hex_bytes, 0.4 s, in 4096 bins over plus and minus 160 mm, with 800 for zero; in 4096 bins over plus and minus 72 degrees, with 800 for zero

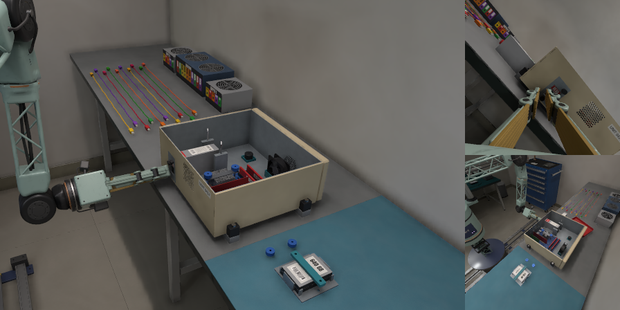R -185 670 982, 87 0 49, 36 -67 -65, 18. Base. Camera 1512, 2 52 85, 100 -5 0

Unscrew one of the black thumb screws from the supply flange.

7EA84D8048047FBBC4D81800800800
